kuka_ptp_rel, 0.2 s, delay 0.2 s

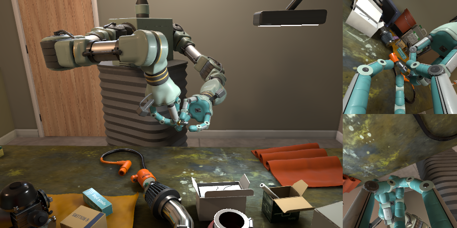R joints 80 72 -76 87 -103 108 12, 453 -416 981, -4 43 -90, -85 46 25, 4, tips 0 -8 144, 7 2 143, -13 7 147. L joints 61 -16 -79 55 -68 21 -78, 488 -398 973, 8 -98 -17, -15 -18 97, 29, tips 0 23 147, 20 -11 146, -20 -11 146. Torso joints 378. Camera 846 -996 1240, -53 78 -32, 83 55 -2

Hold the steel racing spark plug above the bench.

R: GRIP(0.0)
L: GRIP(23.5)
L: SET_thumb({thumb_x 0.0, thumb_y -6.0, thumb_z -1.0})
L: SET_index({index_x -4.3, index_y 2.2, index_z -0.1})
L: SET_middle({middle_x 4.3, middle_y 2.2, middle_z -0.1})
